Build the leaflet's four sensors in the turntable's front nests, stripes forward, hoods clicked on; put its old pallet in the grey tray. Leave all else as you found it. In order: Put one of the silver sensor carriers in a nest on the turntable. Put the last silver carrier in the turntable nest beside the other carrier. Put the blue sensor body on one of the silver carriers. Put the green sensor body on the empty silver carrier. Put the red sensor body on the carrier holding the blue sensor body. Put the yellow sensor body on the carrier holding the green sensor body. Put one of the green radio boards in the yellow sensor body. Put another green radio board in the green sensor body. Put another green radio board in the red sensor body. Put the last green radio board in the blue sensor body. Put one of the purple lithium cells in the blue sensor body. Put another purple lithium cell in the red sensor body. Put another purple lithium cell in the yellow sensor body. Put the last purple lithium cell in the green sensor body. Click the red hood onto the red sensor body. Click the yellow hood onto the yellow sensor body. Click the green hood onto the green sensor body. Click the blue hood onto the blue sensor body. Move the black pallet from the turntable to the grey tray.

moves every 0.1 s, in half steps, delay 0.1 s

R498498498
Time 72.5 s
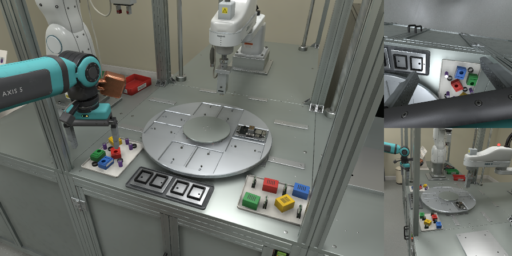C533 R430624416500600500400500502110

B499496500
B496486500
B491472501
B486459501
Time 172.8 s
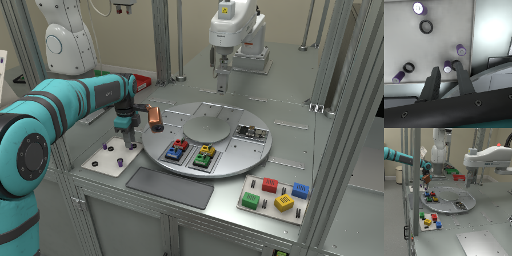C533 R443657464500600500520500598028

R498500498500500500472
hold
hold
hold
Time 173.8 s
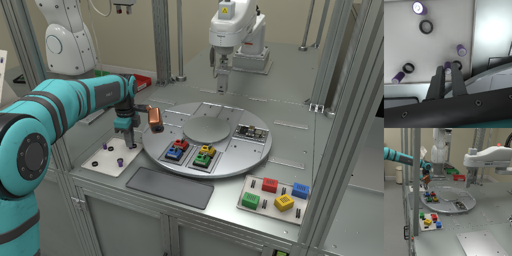C533 R443656464500600500520500598012

R609422442502514500500
R637438427500518500500
R650456421498520500500
R652464419498520500500
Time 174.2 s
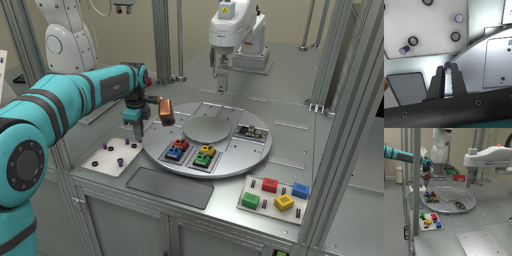C533 R456645457500600501526499597012

R635470427498518500500
R609476440500514498500
R571484461500510498500
hold
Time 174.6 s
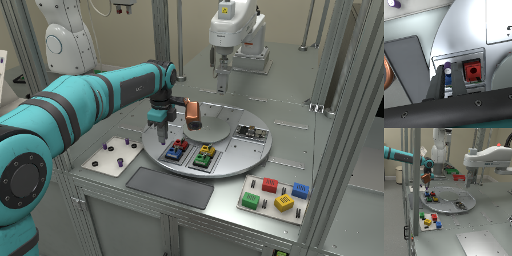C533 R477640446499600500535500594012

hold
hold
hold
hold
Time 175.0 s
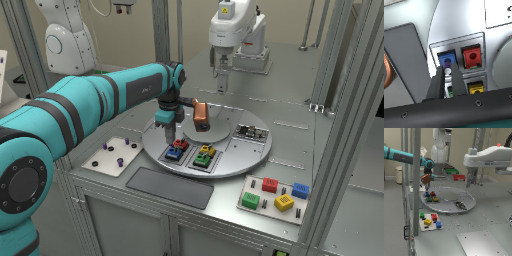C533 R482639444500600500538500593012

hold
R500502496
R500506496
R502510496
R500512498
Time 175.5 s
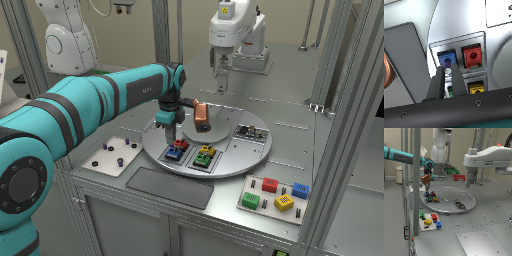C533 R482640444500600500538500593012

R500514498
R498514498
R498514498
R498512498
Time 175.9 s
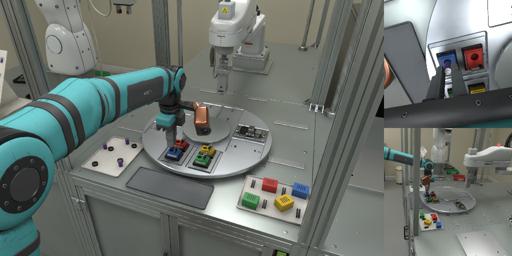C533 R483643444500600500538500593012

R498512498
R498514498
R498514498
R498516498
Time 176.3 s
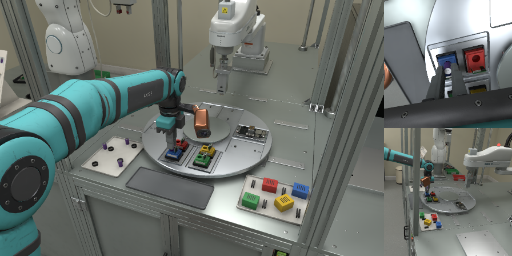C533 R482645444500600500538500593012

R498516498
R498514498
hold
hold
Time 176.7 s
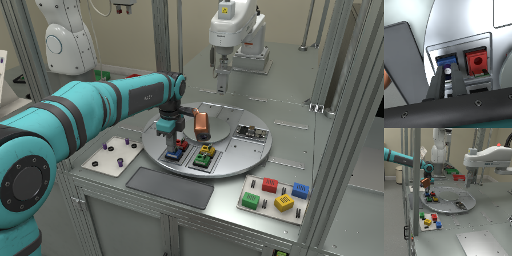C533 R482648444500600500538500593012

hold
R498502498500500500510
hold
hold
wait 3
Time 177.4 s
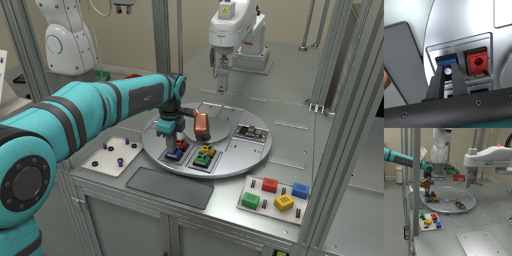C533 R482648444500600500538500593022

R498486498
R496458498
R478434496
R436426493
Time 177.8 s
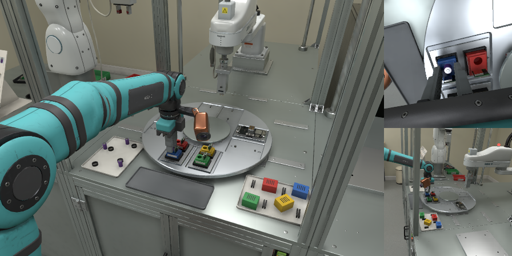C533 R482646444500600500538500593022

R392448490
R356488487
R338524485500498500506
R332550484
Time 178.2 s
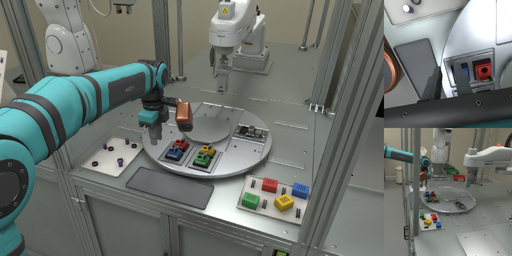C533 R467639443500600500538500593022

R340556483
R362552485
R396540488
R436524493
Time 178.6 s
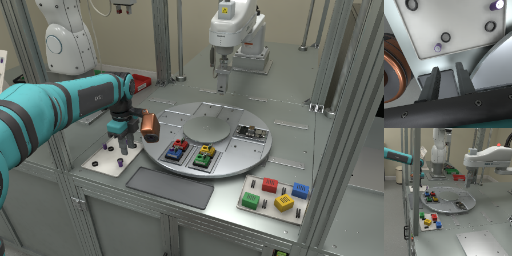C533 R444647440501600500537500593028

hold
hold
hold
R498498498
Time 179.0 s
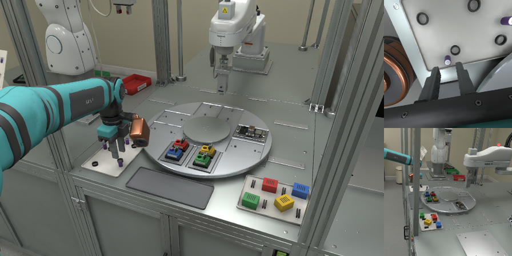C533 R438650440500600500537500593028

hold
R498506498
R498524498
R498542498
R498548498
R498540498
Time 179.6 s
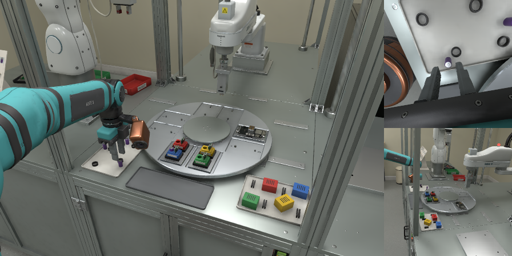C533 R438653440500600500537500593028

R500524498
hold
R500504498
R500500498500500500472
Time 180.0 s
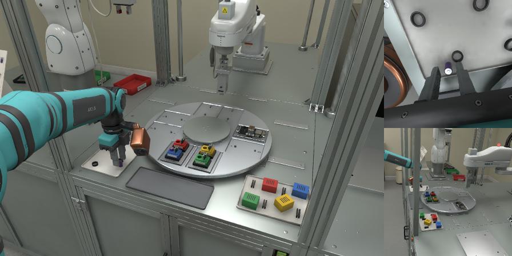C533 R438658440500600500537500593028

hold
hold
hold
hold
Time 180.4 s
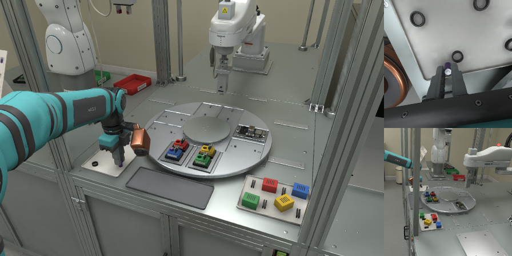C533 R438658440500600500537500593012

hold
R500480498
R506460500
R528434507
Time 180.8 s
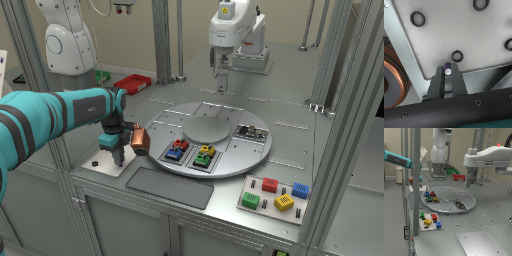C533 R438657440500600500537500593013

R560420519
R599426532
R629442541
R647458547
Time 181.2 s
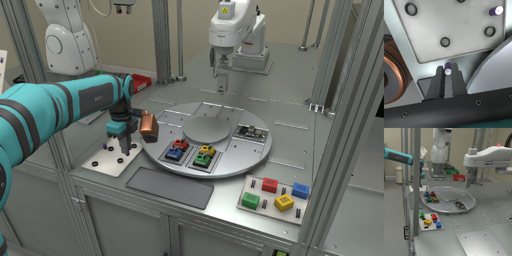C533 R447646443500600500537500593013

R657468549
R659472549
R655474547
R633478539
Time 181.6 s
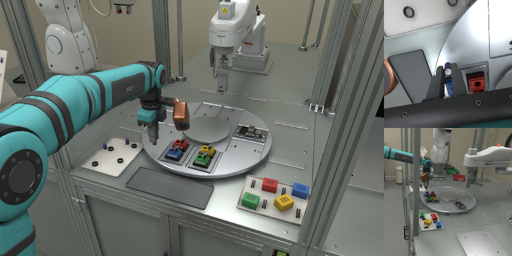C533 R470642451499600500537501593013

R607482532
R566488519
R534492509
hold
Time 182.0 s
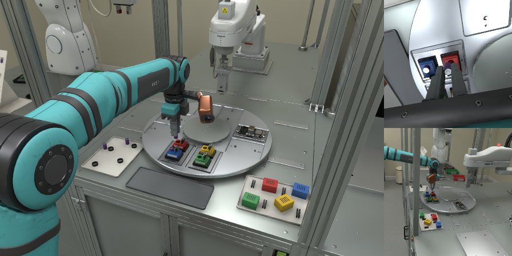C533 R486639456499600500537500593013

hold
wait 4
R496496498
hold
hold
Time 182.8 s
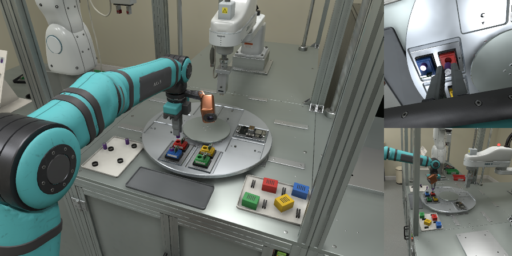C533 R487639456500600500537500593013

R496500500
R496504500
R496510500
R498512500
R498512500
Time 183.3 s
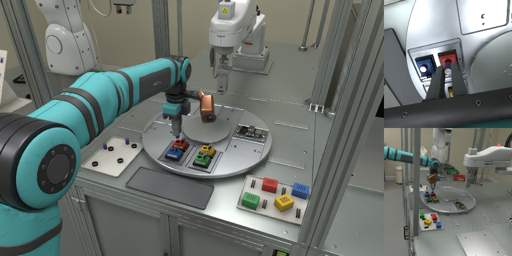C533 R487640456500600500537500593013

R498512500
R498514498
R498514498
R498514498
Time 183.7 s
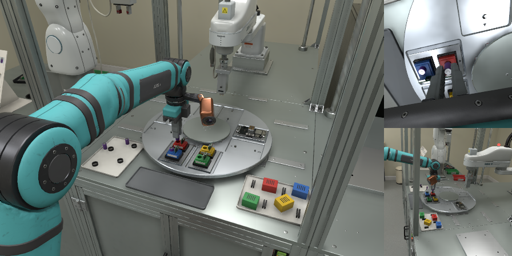C533 R487642457500600500537500593013

R498514498
R498514498
R498514498
R498518498
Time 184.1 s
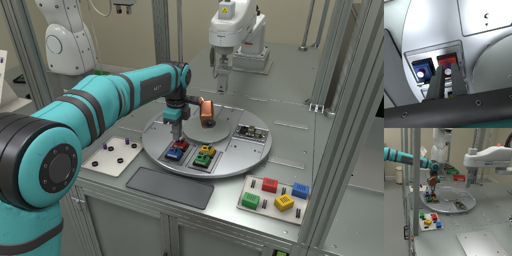C533 R487644456500600500537500593013

R498516498
R498512498
hold
hold
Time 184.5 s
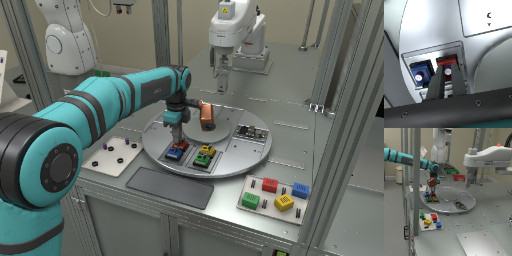C533 R487647456500600500537500593013

hold
R498498498
hold
hold
hold
R498496498
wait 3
R498496498500500500510
R498496498500500500509
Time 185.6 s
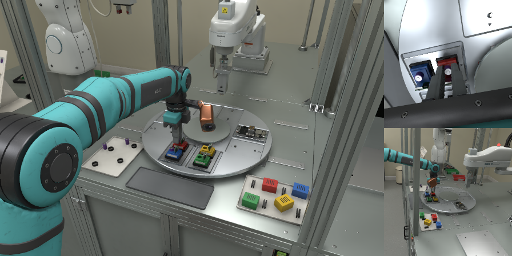C533 R487648456500600500537500593015

R498494498
R496478500
R490456502
R458444513
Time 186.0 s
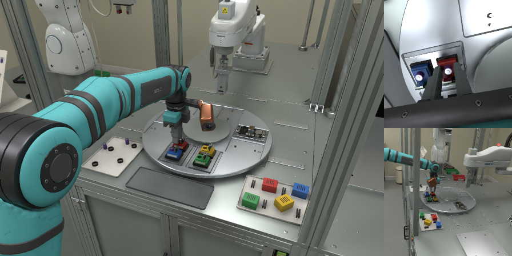C533 R487646457500600500537500593022

R420448524
R385474536
R363500543500500500506
R355524545
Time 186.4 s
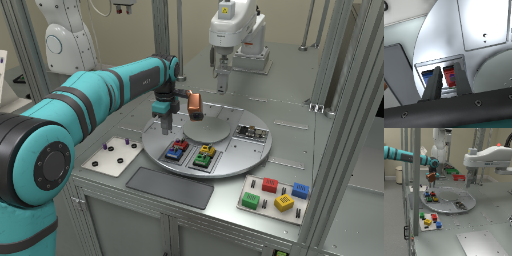C533 R475640460500600500537500593022

R351534547
R353538547
R355538545
R375532539
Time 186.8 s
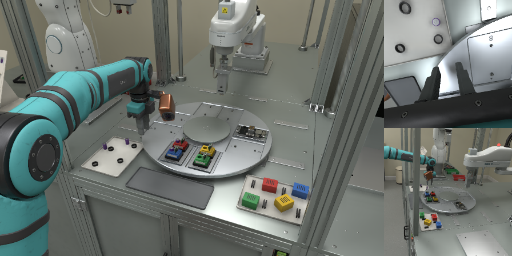C533 R453645468500600500537500593028

R399524530
R434514519
hold
hold
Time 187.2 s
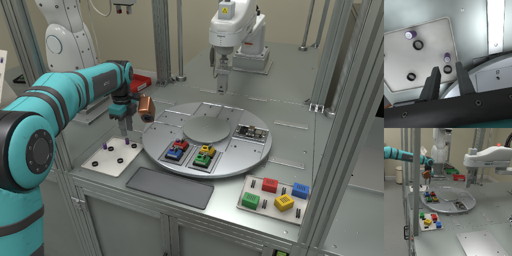C533 R438649473500600500537500593028

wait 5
R500498498
R502498498
hold
hold
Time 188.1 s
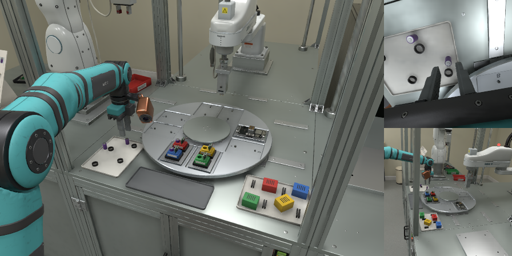C533 R437650473500600500537500593028

hold
hold
R500518498
R500538498
R500550498
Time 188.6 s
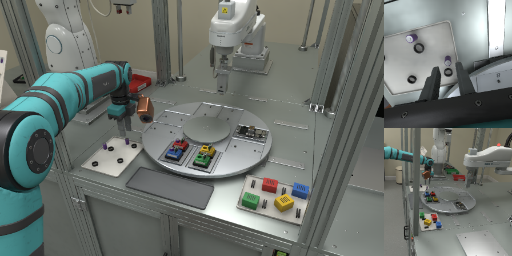C533 R438650473500600500537500593028

R500546500
R500530498
hold
hold
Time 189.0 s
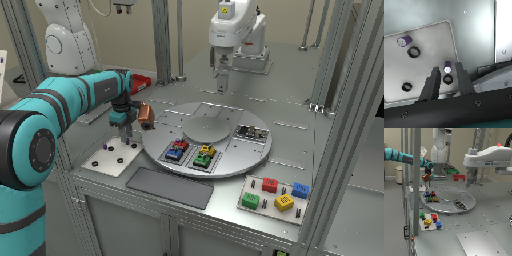C533 R438657473500600500537501593028

R498498498502500500472
hold
hold
hold
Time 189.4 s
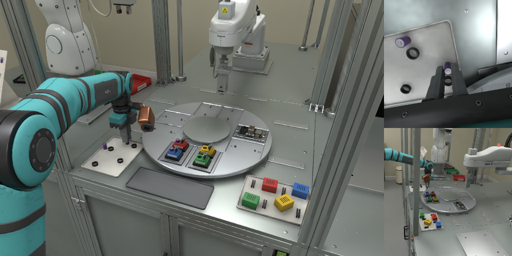C533 R438658473500600500537500593013

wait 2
R500478498
R506456496
R524424490
R550404481
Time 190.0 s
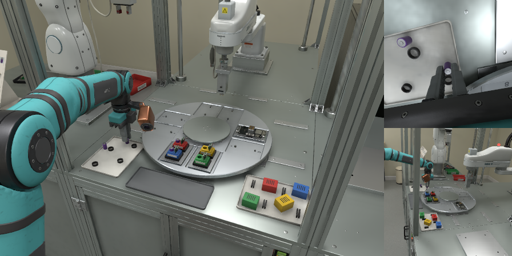C533 R438656473500600500537500593013

R587412466
R621430455
R645454447
R659468443
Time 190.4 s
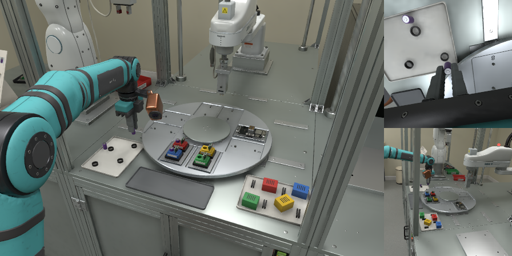C533 R448643469500600501537500593013

R663476441
R665480439
R665480439500502498500
R665480439
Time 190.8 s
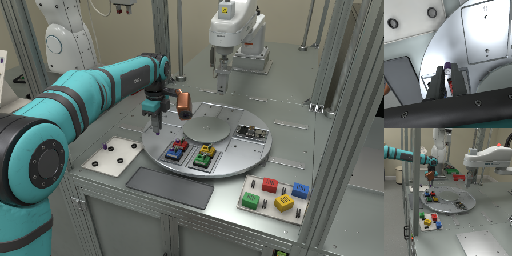C533 R472639461499600501537500593013

R663482439
R657488441
R633500449
R601512460
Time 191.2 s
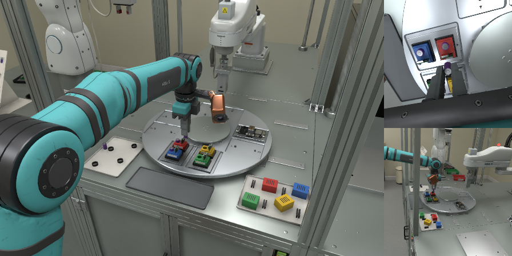C533 R497637452499600501537500593013

R561514475
R532510487
R512502494
hold
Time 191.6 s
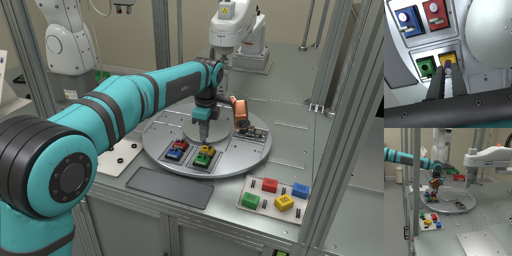C533 R510639447499600501538500593013

hold
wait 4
R496498500
hold
hold
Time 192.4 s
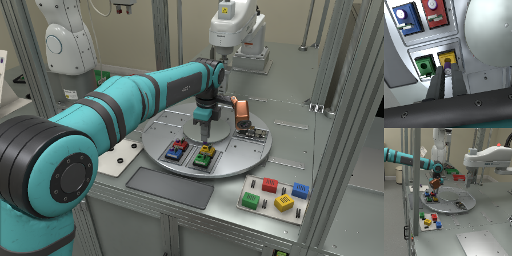C533 R511639447500600500538500593013

hold
R498496498
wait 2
R498498498
R498504496
R498508496
R498512496
